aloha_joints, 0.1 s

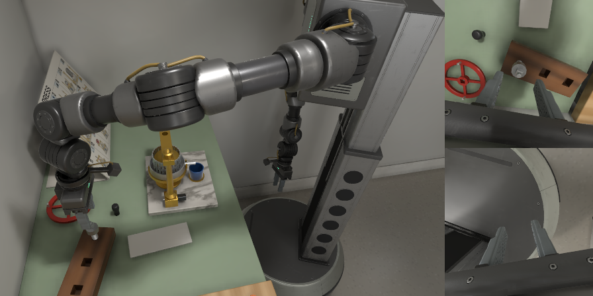R joints 5 7 -117 25 6 -5 -93, 83 -173 397, 3 24 -97, 47 -86 -19, 40. L joints 90 41 -120 54 -65 17 -54, 597 505 897, 0 0 -100, -32 95 0, 50. Torso joints 798. Base. Camera 219 936 1572, 10 -74 -66, -98 -18 6
[1.564, 0.719, -2.089, 0.945, -1.132, 0.293, -0.950, 0.46, 0.087, 0.129, -2.034, 0.445, 0.112, -0.090, -1.620, 0.36, 0.798, 0.000, 0.000, 0.000]

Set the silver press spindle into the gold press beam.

[1.520, 0.706, -2.084, 0.917, -1.097, 0.285, -0.942, 0.46, 0.087, 0.128, -2.034, 0.445, 0.112, -0.090, -1.620, 0.36, 0.798, 0.000, 0.000, 0.000]
